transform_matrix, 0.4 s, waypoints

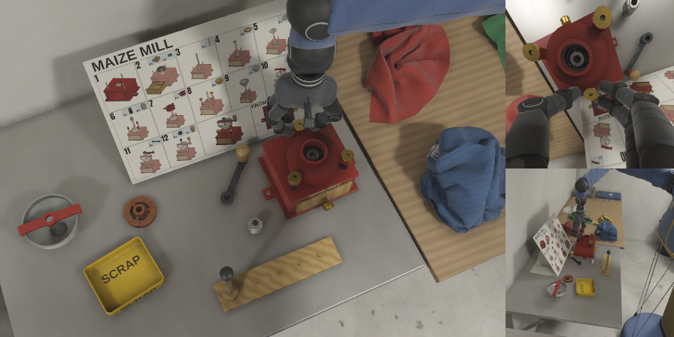R 690 -289 141, 0 0 -100, 54 84 0, 30, tips 0 -27 176, 15 25 177, -15 26 178. Base. Camera 249 66 1213, 35 -19 -92, -50 -86 -1
matrix: -0.841 0.540 -0.002 0.690 0.540 0.841 0.002 -0.289 0.003 0.000 -1.000 0.141; gripper: 0.030; thumb: 0.000 -0.027 0.176; index: 0.015 0.025 0.177; middle: -0.015 0.026 0.178
base: 0.000 0.000 0.000

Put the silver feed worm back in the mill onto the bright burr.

matrix: -0.860 0.510 -0.004 0.687 0.510 0.860 0.002 -0.284 0.005 0.000 -1.000 0.172; gripper: 0.036; thumb: 0.000 -0.030 0.176; index: 0.015 0.028 0.177; middle: -0.015 0.029 0.178
